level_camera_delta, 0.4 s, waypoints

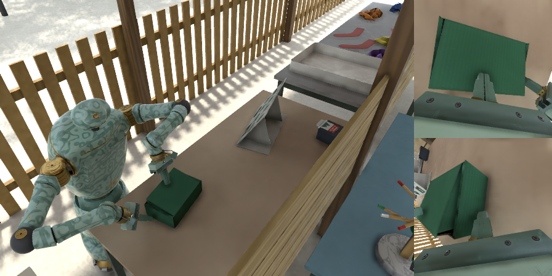R -289 1135 791, 67 67 33, -11 52 -85, 0. L -215 1057 940, 22 92 -31, -53 -15 -84, 0. Base. Camera 1178, -2 65 76, 100 3 0

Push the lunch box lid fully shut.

R500500500 L499512501500500500505 B500500500
